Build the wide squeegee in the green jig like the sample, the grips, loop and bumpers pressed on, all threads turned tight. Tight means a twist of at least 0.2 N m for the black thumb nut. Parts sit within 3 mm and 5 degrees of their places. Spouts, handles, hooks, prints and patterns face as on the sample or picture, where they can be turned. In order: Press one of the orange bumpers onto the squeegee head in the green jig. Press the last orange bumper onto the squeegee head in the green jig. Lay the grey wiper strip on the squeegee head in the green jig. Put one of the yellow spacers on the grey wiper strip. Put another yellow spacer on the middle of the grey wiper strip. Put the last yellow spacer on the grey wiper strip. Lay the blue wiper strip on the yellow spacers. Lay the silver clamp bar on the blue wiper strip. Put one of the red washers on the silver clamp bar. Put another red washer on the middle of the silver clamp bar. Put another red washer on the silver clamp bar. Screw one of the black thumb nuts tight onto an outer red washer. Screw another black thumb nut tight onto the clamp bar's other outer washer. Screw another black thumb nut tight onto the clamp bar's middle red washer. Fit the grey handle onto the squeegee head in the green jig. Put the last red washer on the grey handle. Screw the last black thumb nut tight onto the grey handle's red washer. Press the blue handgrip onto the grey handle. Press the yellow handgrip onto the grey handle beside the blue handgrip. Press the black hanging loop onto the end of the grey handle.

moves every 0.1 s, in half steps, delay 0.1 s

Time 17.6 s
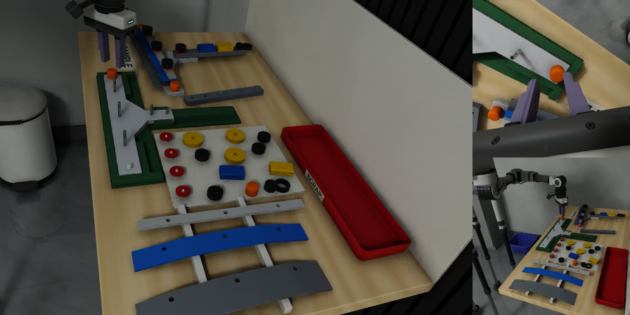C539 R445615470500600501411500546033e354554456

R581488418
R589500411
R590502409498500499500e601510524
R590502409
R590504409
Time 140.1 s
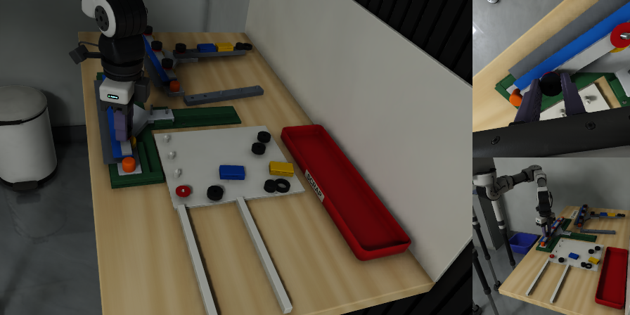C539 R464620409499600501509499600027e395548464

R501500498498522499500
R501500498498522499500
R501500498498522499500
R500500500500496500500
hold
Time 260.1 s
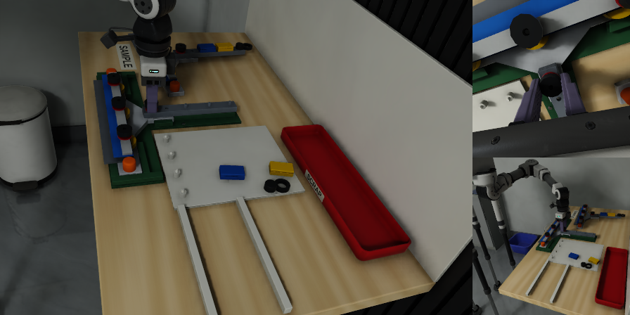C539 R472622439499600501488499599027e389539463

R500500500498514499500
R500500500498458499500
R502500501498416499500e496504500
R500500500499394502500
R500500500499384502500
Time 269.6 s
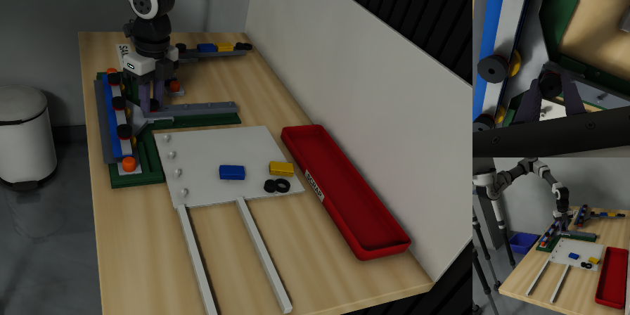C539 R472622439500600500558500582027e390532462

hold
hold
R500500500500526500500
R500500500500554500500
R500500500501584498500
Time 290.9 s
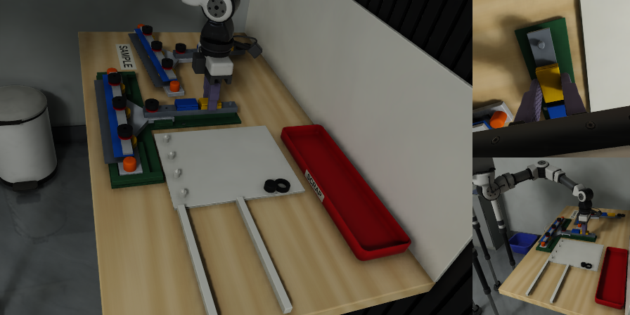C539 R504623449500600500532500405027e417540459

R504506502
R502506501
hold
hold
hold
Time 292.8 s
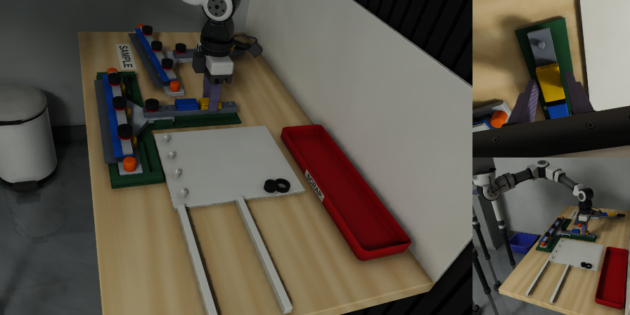C539 R504622449500600500532500405038e417539460

R518450469499500502497
R537458438
R553478412
R560498397502502501500
R563508390
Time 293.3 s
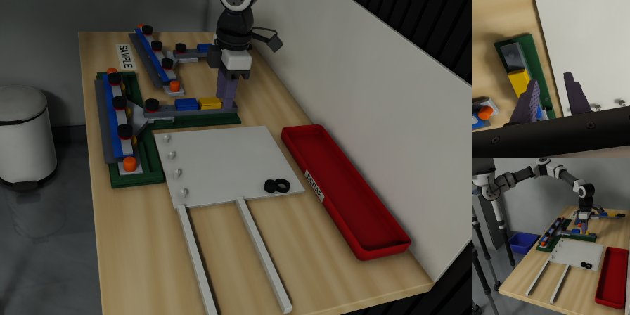C539 R513612434499600500532500405035e425534456

R563510390
R563508390
R564510393
R559516399
R551524411500502500500
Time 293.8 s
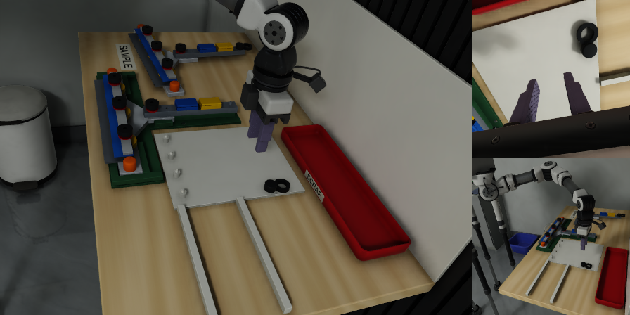C539 R530615405499600500531500405035e448537443

R537528438
R523526464
R509516484
hold
hold
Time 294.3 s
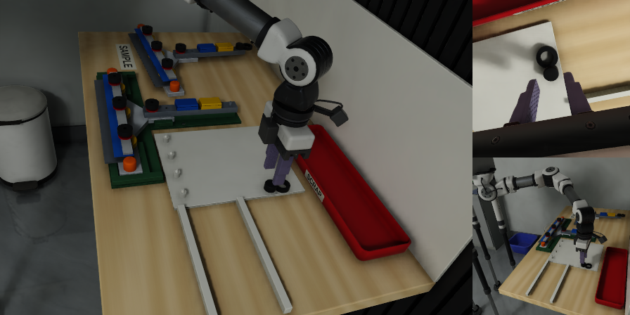C539 R537621392499600500530501405035e459541433

hold
R500510500
R500522500498500499500
R500528500
R500530500
R501528498
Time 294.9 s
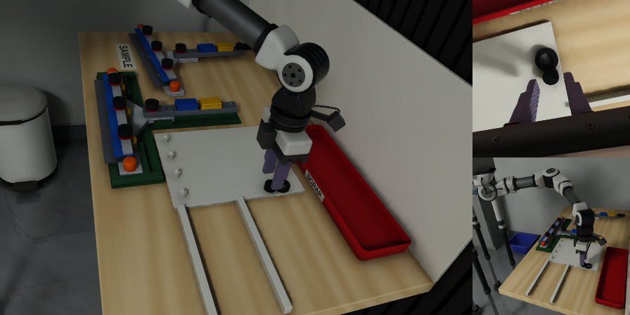C539 R537624392500600499530500405035e459544433

R500520500
R500510500
hold
hold
R500500500500500500478
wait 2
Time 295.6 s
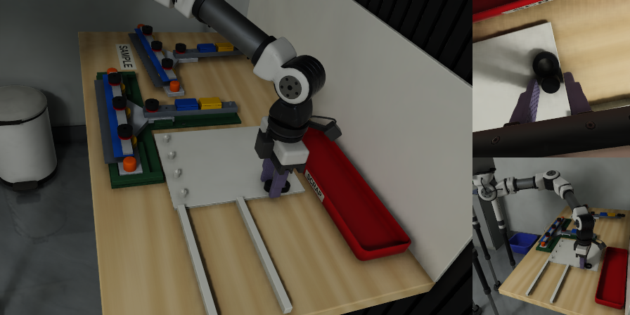C539 R537629392500600500530500405035e460546433

hold
hold
hold
hold
hold
R500480500
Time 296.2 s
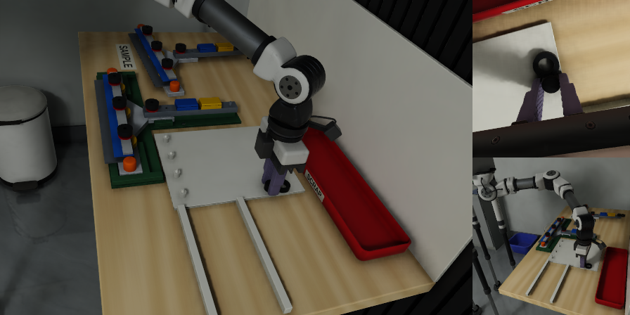C539 R537629392500600500530500405023e460546433

R499458502
R496434514
R490424531
R477442564
R466472594
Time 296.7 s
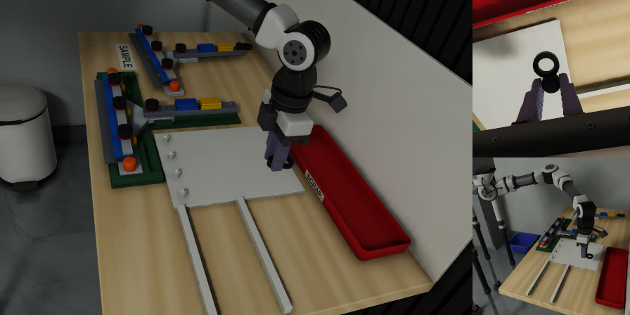C539 R536615397500600499530499405023e457539435

R462490608500498500500
R461498610
R460500612
R463500611
R465500603
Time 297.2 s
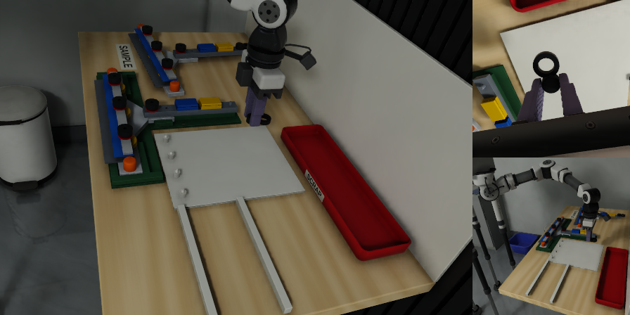C539 R525612427500600500531500405023e440536448

R468502591
R476502568
R485500544500498500500
R494500519
R499500506
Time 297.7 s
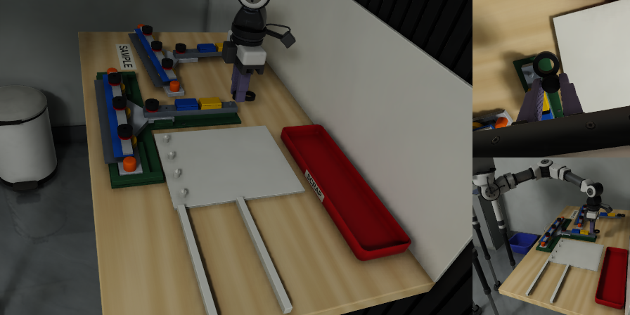C539 R518612445500600499532499405023e430537454

hold
hold
R496504509
R491508520
R489514530501500498500
R488520532
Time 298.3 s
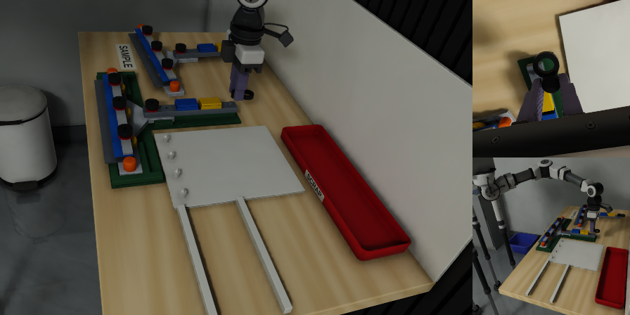C539 R517613448500600499532500405023e429537455

R492522523
R497520512
R498520505
R499522502
R500522500
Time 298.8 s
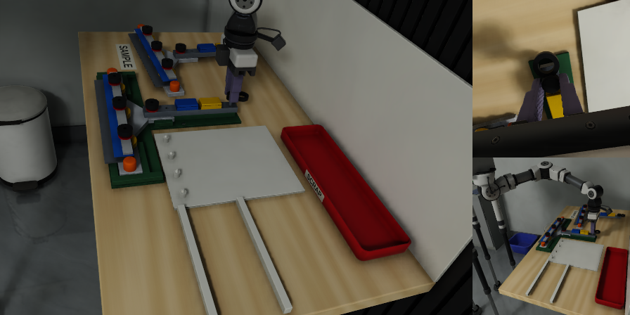C539 R515619453500600500532500405023e427540456

R501518498
R501510498
hold
R500504500
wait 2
R500508500
R500514500
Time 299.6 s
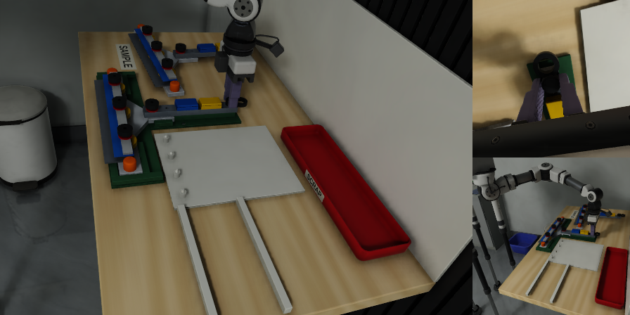C539 R515622453500600500532500405023e427542456

R500518500
R500522500
R500526500
R500532500
R500536500
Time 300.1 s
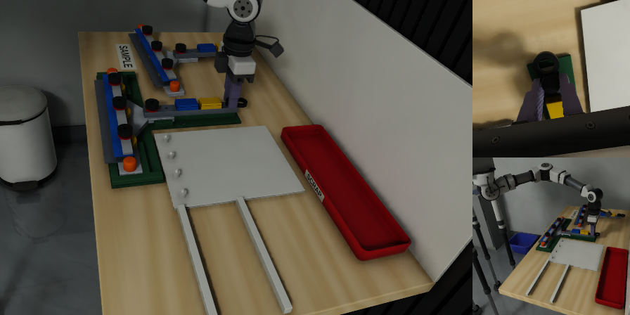C539 R515622453501600500532500405023e428542456

R500540500
R500546500
R500550500
R504506502
R502506501
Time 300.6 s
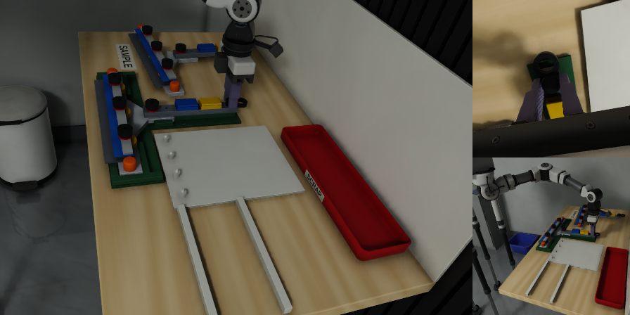C539 R515623453501600501532500405023e428543456

hold
hold
hold
hold
R500502500
R500500500
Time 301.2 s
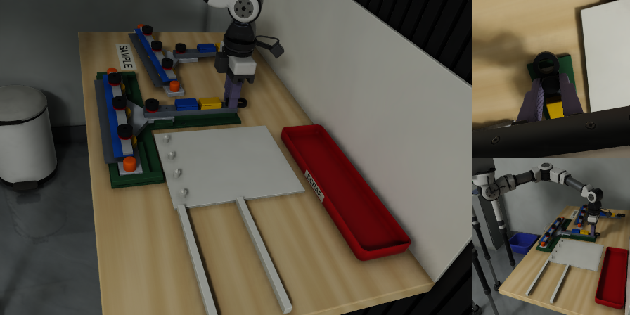C539 R515622453500600500532500405023e428542456

hold
R500498500
hold
hold
hold
R500500500500500500511
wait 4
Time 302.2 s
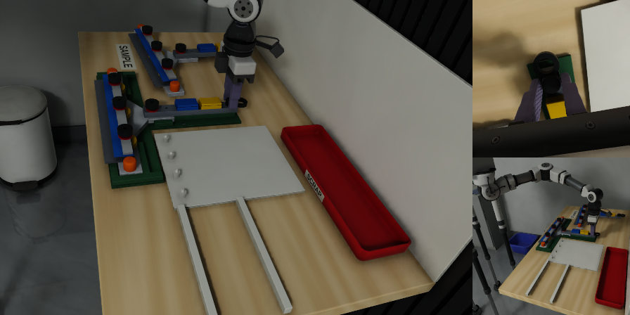C539 R515622453500600500532500405033e427542456

hold
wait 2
R500482500
R499460497
R496434489
R492418479499500502540
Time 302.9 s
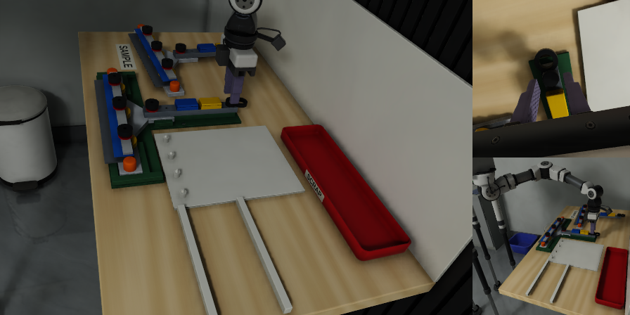C539 R515617452500600500532500405034e427540456

R486418463499500502540
R483430451500500500540
R485450456500500500540
R489470471500500500540
R496486485499500502536
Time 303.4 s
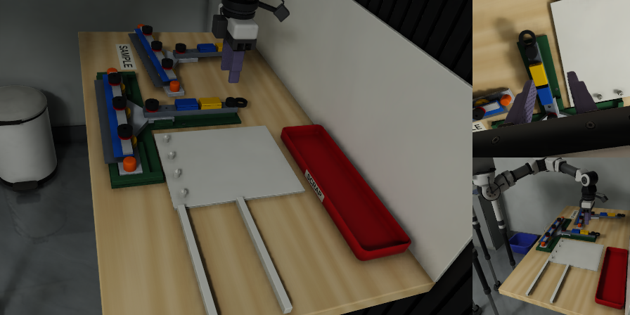C539 R512598442500600500531500405051e423528455

hold
hold
hold
hold
hold
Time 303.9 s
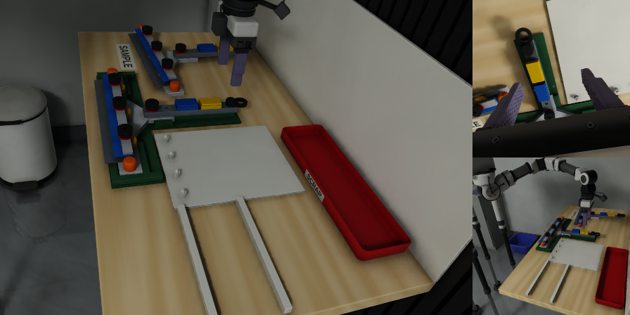C539 R511597441499600500532500405080e423527455

hold
hold
hold
hold
hold
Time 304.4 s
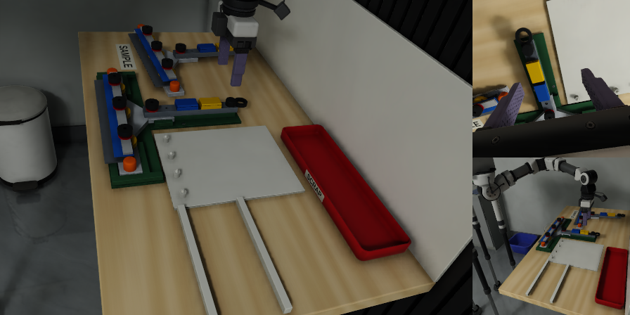C539 R511597441499600500532500405080e423527455

done
